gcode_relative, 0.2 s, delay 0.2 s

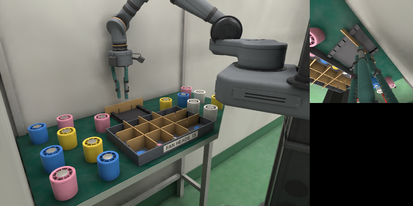R 590 54 87, -2 0 -100, 93 -36 -2, 28. Base. Camera 10 747 389, 48 -80 -36, -86 -51 -1

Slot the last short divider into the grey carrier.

G4 P0
